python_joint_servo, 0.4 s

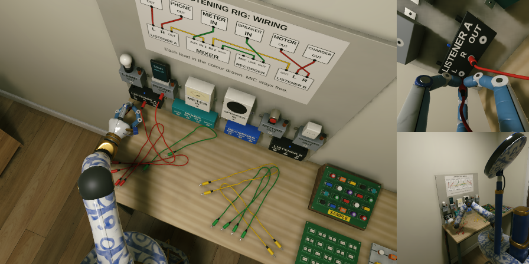R joints -32 47 9 108 40 -70 160, 652 281 108, 100 1 -7, -7 1 -100, 7, tips 0 -12 133, 9 5 132, -11 6 134. Torso joints 461. Base. Camera 199 -172 1282, 35 13 -93, 38 -92 1
arm.servo_j([-0.560, 0.828, 0.153, 1.884, 0.706, -1.230, 2.788])
arm.gripper.move(0.007)
arm.move_thumb(0.000, -0.012, 0.133)
arm.move_index(0.009, 0.005, 0.132)
arm.move_middle(-0.011, 0.006, 0.134)
torso.move(0.461)
base.move(0.000, 0.000, 0.000)

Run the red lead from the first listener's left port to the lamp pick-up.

arm.servo_j([-0.564, 0.823, 0.157, 1.895, 0.712, -1.238, 2.788])
arm.gripper.move(0.000)
arm.move_thumb(0.000, -0.006, 0.130)
arm.move_index(0.003, 0.002, 0.128)
arm.move_middle(-0.002, 0.001, 0.128)
